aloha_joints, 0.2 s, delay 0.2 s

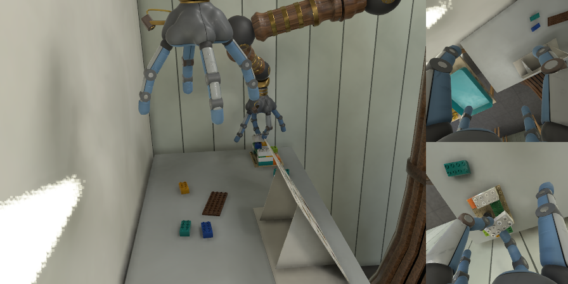R joints 13 80 122 108 111 64 132, 300 -679 122, -1 1 -100, 15 -99 -1, 25, tips 0 -23 178, 123 0 175, 0 22 178, -115 0 177. L joints 32 98 -83 82 97 -98 141, 773 151 551, 0 0 -100, 0 -100 0, 195, tips 0 110 179, 110 0 179, 0 -110 179, -110 0 179. Torso joints 485. Camera 964 912 769, -25 -90 -37, -96 28 -5
[0.563, 1.715, -1.443, 1.429, 1.695, -1.715, 2.455, 1.00, 0.000, 0.110, 0.179, 0.110, 0.000, 0.179, 0.000, -0.110, 0.179, -0.110, 0.000, 0.179, 0.230, 1.399, 2.133, 1.890, 1.939, 1.112, 2.301, 0.13, 0.000, -0.023, 0.178, 0.123, 0.000, 0.175, 0.000, 0.022, 0.178, -0.115, 0.000, 0.177, 0.485]

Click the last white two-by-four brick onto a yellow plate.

[0.563, 1.715, -1.443, 1.427, 1.695, -1.715, 2.454, 1.00, 0.000, 0.110, 0.179, 0.110, 0.000, 0.179, 0.000, -0.110, 0.179, -0.110, 0.000, 0.179, 0.376, 1.384, 2.121, 1.760, 1.894, 1.082, 2.571, 0.05, 0.000, -0.003, 0.166, 0.129, 0.000, 0.171, 0.000, -0.007, 0.160, -0.116, 0.000, 0.177, 0.485]
